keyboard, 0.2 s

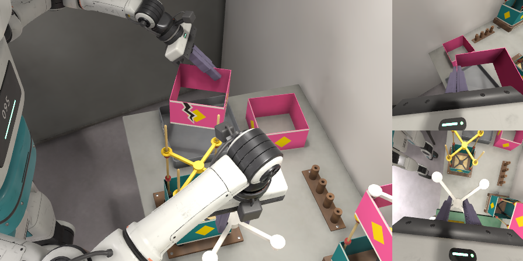R 78 800 448, -4 99 15, 97 0 26, 34. L 70 964 1009, 68 72 -12, -17 0 -99, 0. Base. Camera 1170, 1 77 64, 100 -1 0

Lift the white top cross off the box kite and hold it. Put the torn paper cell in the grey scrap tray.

R> x34 L> a7 f42 w11 q6
